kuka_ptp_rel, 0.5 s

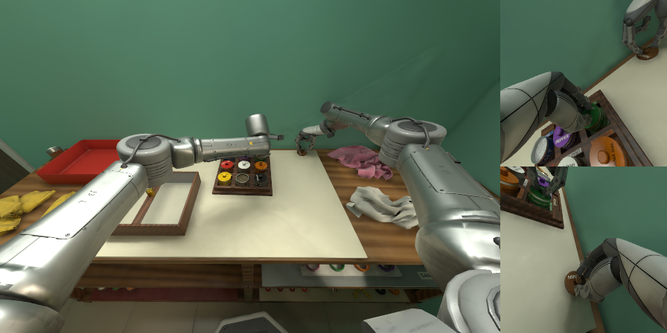R joints 73 53 -77 45 128 -52 -54, 810 -406 43, 3 4 -100, 69 72 6, 21, tips 15 31 134, 26 68 136, 7 69 135, -11 44 71. L joints 85 12 -84 69 48 -61 75, 758 -164 85, 5 -2 -100, -97 23 -6, 7, tips 17 -39 133, 27 -61 135, 6 -63 135, -11 -47 60. Torso joints 659. Base. Camera 139 -15 565, 74 -12 -67, -16 -99 0

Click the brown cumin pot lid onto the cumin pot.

R: PTP_REL {A1 -0.81, A2 -1.14, A3 0.88, A4 -1.77, A5 -0.28, A6 -0.18, A7 -1.13}
R: GRIP(6.8)
R: SET_thumb({thumb_x 0.7, thumb_y 5.9, thumb_z -0.8})
R: SET_index({index_x -0.7, index_y -2.5, index_z 0.1})
R: SET_middle({middle_x 0.0, middle_y -3.8, middle_z -0.4})
R: SET_ring({ring_x 0.0, ring_y 0.0, ring_z -1.1})
L: PTP_REL {A1 1.79, A2 5.34, A3 0.84, A4 4.60, A5 2.32, A6 -1.97, A7 0.20}
L: GRIP(23.7)
L: SET_thumb({thumb_x -1.4, thumb_y 10.4, thumb_z 0.4})
L: SET_index({index_x 0.2, index_y -11.6, index_z 0.2})
L: SET_middle({middle_x 0.0, middle_y -9.8, middle_z 0.2})
L: SET_ring({ring_x 0.0, ring_y 1.4, ring_z 3.9})
SET_torso({t1 1.2})
